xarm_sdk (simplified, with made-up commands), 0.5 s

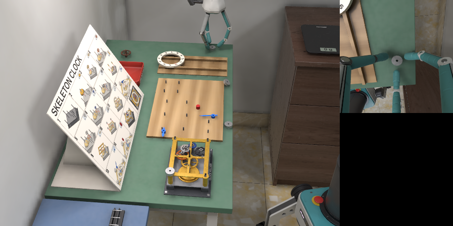R 403 -522 26, 0 0 -100, -77 -64 0, 37, tips 0 -25 199, 22 13 200, -21 13 199. Base. Camera 770 931 946, -10 -76 -65, -99 15 -2
arm.set_servo_cartesian([403.1, -522.4, 25.9, 179.9, 0.3, -50.0])
arm.set_gripper_position(181)
arm.move_thumb(0.0, -25.2, 199.4)
arm.move_index(21.8, 12.7, 199.5)
arm.move_middle(-21.3, 12.7, 199.2)
base.move(0.0, 0.0, 0.0)

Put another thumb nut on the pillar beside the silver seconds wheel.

arm.set_servo_cartesian([401.3, -522.7, 13.4, 179.9, 0.3, -49.8])
arm.set_gripper_position(179)
arm.move_thumb(0.0, -25.4, 199.1)
arm.move_index(21.8, 12.9, 199.5)
arm.move_middle(-21.0, 11.9, 199.3)
